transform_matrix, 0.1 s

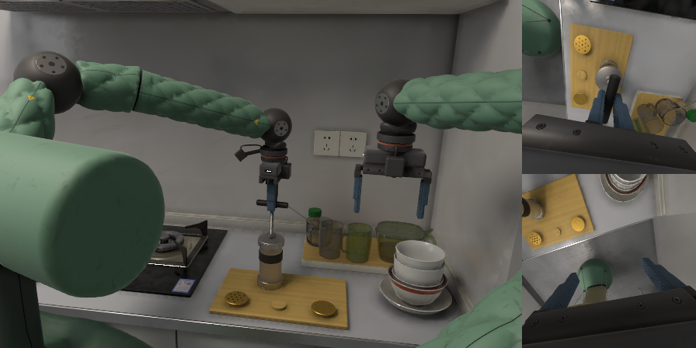R 615 -356 331, 0 0 -100, 0 -100 0, 110. L 807 -83 244, 0 0 -100, 100 -1 0, 15. Camera -200 -283 618, 94 22 -27, 23 -97 2
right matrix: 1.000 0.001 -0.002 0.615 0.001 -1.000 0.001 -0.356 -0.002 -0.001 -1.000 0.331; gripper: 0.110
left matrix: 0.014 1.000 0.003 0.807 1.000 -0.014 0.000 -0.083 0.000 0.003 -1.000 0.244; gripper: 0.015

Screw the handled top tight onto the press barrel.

right matrix: 1.000 0.001 -0.002 0.615 0.001 -1.000 0.002 -0.356 -0.002 -0.002 -1.000 0.331
left matrix: 0.015 1.000 0.002 0.806 1.000 -0.015 0.000 -0.083 0.000 0.002 -1.000 0.239; gripper: 0.000
